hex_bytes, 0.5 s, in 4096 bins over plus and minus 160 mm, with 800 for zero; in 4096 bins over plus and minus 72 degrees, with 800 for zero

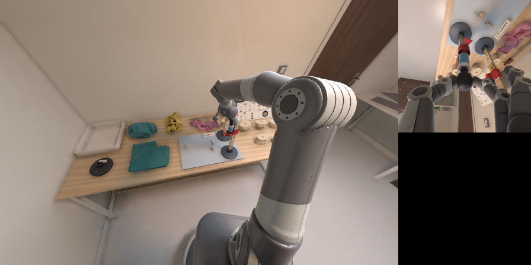R 208 551 641, 38 88 28, -51 -5 86, 28, tips 0 -27 174, 30 96 176, 0 24 176, -30 94 176. Camera 931, 0 72 69, 100 0 0

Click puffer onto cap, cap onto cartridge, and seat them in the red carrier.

8987F48B581480C7FFEA3800800800800800800800800800800800800
